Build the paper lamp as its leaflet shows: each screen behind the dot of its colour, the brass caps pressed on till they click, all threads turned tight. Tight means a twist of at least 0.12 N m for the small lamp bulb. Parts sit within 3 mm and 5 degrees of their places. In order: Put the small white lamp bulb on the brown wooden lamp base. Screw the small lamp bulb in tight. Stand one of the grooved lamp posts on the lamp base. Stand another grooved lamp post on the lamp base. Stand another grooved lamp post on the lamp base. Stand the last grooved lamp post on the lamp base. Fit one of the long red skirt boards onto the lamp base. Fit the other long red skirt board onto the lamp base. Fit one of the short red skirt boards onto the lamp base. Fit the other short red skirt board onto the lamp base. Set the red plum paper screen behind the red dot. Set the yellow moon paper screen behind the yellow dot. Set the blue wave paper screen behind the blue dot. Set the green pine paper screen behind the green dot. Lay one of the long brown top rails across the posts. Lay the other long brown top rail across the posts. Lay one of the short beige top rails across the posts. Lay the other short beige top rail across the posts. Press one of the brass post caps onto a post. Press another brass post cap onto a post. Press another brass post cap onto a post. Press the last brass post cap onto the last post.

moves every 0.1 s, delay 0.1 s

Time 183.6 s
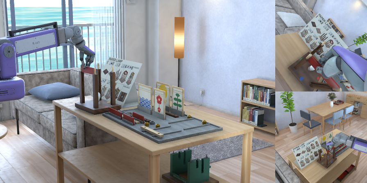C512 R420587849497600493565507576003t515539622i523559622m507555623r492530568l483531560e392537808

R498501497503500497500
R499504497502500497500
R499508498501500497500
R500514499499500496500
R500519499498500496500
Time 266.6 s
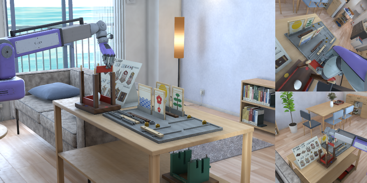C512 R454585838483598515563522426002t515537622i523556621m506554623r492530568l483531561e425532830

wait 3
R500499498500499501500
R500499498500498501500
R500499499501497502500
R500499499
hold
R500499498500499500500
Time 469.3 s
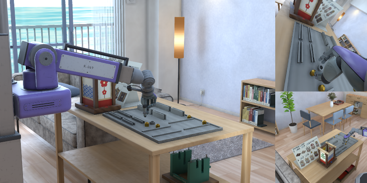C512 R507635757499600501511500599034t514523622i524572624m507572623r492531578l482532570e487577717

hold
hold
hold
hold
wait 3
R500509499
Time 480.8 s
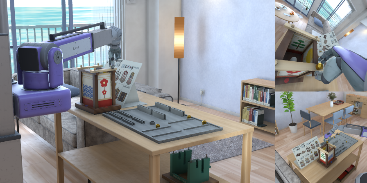C512 R460585846504600502486499599033t515523622i524572623m506571623r491531578l482532569e455537795

hold
R501493497500501500500
R504482493500502500500
R508475486500504500500i500501500m500501500
R513475478500506500500
R518483470500509500500
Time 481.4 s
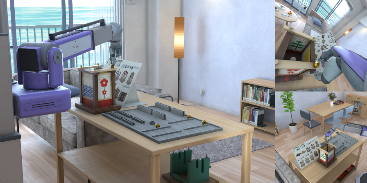C512 R462579843504600502490499599034t515523622i524572623m506572623r491531578l481532571e456533793

R522495462500511500500
R525507458500512501500
R526517457500512501500
R527523457499513500500
R526526457499513500500
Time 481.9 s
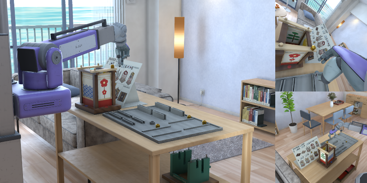C512 R473581824503600502509498600034t515523622i524572623m506572623r491531578l481532571e460533776

R526527456499513500500
R526528456500513500500
R527528457500513500500
R526528457500513500500
R526527457499513500500
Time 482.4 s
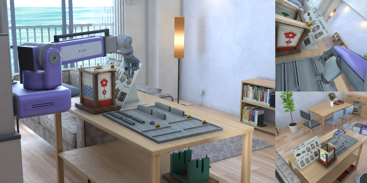C512 R487595804502600501531499595034t515523622i524572623m506572623r491531578l481532571e465544757

R526527456499513500500
R526527457499512500500
R527528456500513500500
R526528457500513500500
R526527457500513500500
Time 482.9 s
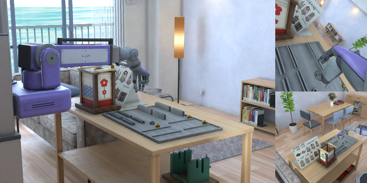C512 R500609783501600500551499586034t515523622i524572623m506572623r491531578l481532571e470556741

R526527457499513500500
R527527457499513500500
R526528457499513500500
R526527458500512500500
R525527460500512500500
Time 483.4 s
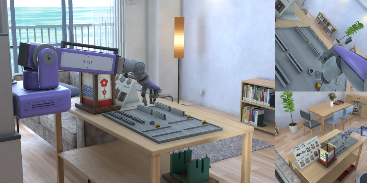C512 R513623762500600500568500573034t515523622i524572623m506572623r491531578l481532571e476567726

R523528463500511500500
R518528470499509500500
R513526479499506500500
R507520487499504500500
R503511494
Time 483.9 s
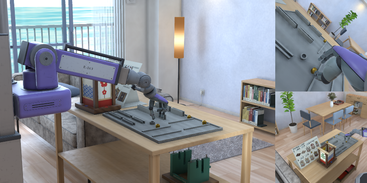C512 R522636748499600500579500562034t515523622i524572623m506572623r491531578l481532571e482578716

hold
hold
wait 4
R499499500
hold
hold
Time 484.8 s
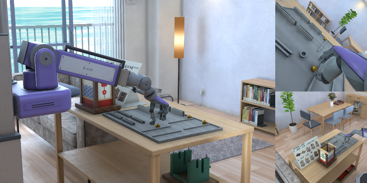C512 R522638747499600500579501561034t515523622i524572623m506572623r491531578l481532571e482580715

hold
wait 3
R500509499
R501518499
R501523499
R500520499
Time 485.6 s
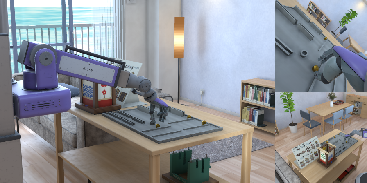C512 R522641747499600500579501561034t515523622i524572623m506572623r491531578l481532571e482583715

R499513499
hold
hold
Rt500501500i500497500m500498500
Rt500505500i500494500m500495500
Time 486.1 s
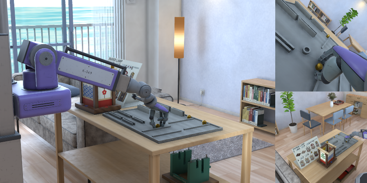C512 R522647747500600500579500561034t515523622i524572623m506572623r491531578l481532571e483587715

Ri500494500
Ri500494500m500495500
Rt500504500i500494499m500495500
Rt500504500i500494499m500495500
Rt500504500i500495499m500495500
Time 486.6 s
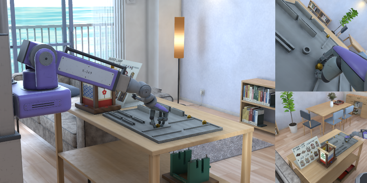C512 R522647747500600500579501561021t515528622i524562623m506566623r491531578l481532571e483587715

Rt500505500i500498500m500495500
Rt500500499i500503501m500495500
Rm500497500
Rt501508498i499499500m500497499r500500499l501500499
Rt501516496i499494499m500495497r500499496l501499497
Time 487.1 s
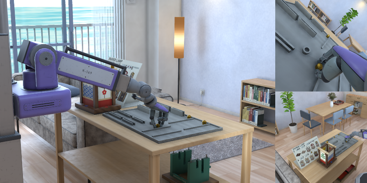C512 R522647747500600500579501561018t515528622i524563623m506561623r491531578l482532571e483587716

Rt502520494i498491498m499492496l502499496
Rm499491496r500499496l502499496
Rt501518494i499492498m499489496r500499496l502500496
Rr500499496l502500496
Rr500499496l501499496
